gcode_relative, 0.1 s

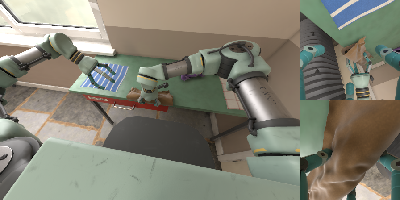R 428 72 747, 22 1 -97, -97 -1 -22, 72, tips 0 -45 148, 36 25 147, -37 25 147. L 449 306 848, 1 -64 -76, 100 1 0, 103, tips 0 60 147, 51 -30 147, -51 -30 147. Base. Head 10 56. Camera 95 15 1247, 55 9 -83, 17 -99 0

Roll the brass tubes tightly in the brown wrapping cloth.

T1 G91 G1 X0.0 Y-0.3 Z-0.4 A0.1 B-0.6 C0.0 S56.8
T2 G91 G1 X0.0 Y0.0 Z0.0 A0.0 B0.0 C0.0 S103.1
